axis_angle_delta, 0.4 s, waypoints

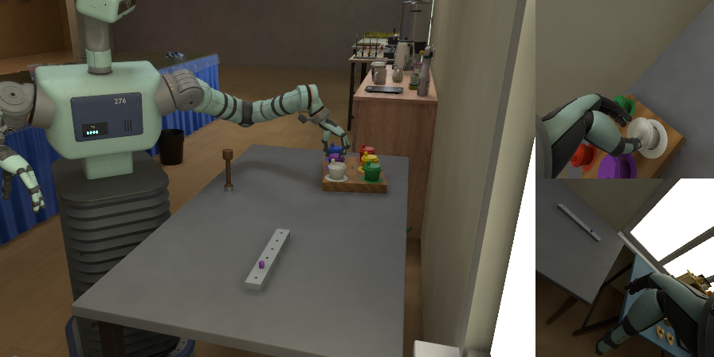R 510 -237 215, 0 0 -100, 82 57 0, 81, tips 13 -10 103, 18 89 104, 3 90 105. L 284 657 116, 0 0 -100, -66 -75 0, 29, tips 12 -18 105, 20 -60 105, 5 -60 105. Base. Camera 1475 -204 575, -83 43 -35, 46 89 0

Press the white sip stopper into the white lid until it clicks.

right position: 0.0 0.0 0.0; thumb: 0.0 0.0 0.0; index: 0.0 0.0 0.0; middle: 0.0 0.0 0.0
left position: 1.1 1.7 -0.4; rotation: 0.68 0.28 -0.67 0.1; gripper: 2.9; thumb: 0.0 0.0 0.0; index: 0.0 0.0 0.0; middle: 0.0 0.0 0.0
base: 0.0 0.0 0.0
